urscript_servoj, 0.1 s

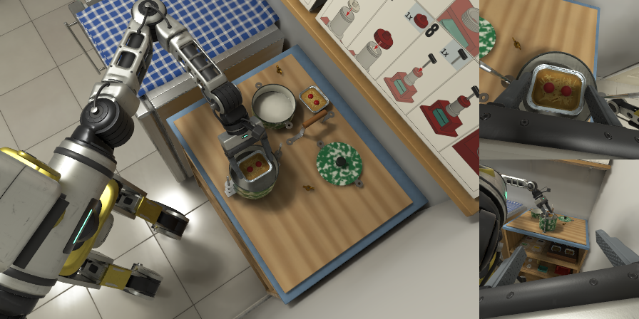R joints -27 34 83 139 -31 91 -54, 179 -270 313, 41 90 -14, 87 -33 37, 110. L joints 101 103 -105 132 -90 48 -9, 373 311 130, 52 -38 -76, -59 -81 0, 84. Torso joints 413. Base. Camera 451 22 1055, -12 30 -95, 93 38 0
servoj([-0.4790, 0.5850, 1.4496, 2.4315, -0.5372, 1.5875, -0.9418]) # right
rq_move(0) # right
servoj([1.7579, 1.7933, -1.8412, 2.3078, -1.5630, 0.8361, -0.1488]) # left
rq_move(60) # left
set_torso([0.413])
set_base([0.000, 0.000, 0.0000])

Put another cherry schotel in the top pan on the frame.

servoj([1.7175, 1.7859, -1.8894, 2.3014, -1.6144, 0.7659, -0.1494]) # left
rq_move(73) # left
set_base([0.000, 0.000, 0.0002])
